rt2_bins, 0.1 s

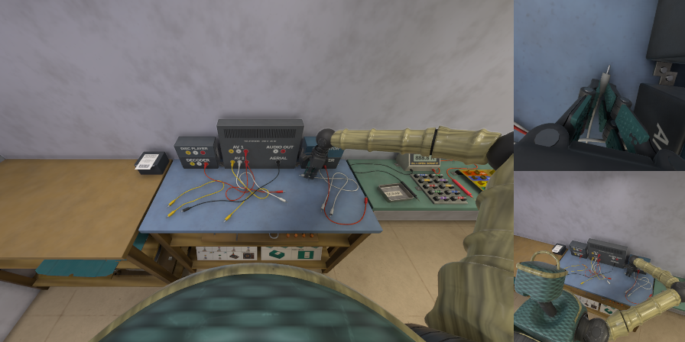R 746 -280 20, 2 10 -100, 98 -18 0, 11. Base. Head 0 46. Camera 131 -1 683, 70 0 -72, 0 -100 0

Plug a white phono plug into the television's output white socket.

0 128 128 135 128 128 128 255 128 128 128 128 128
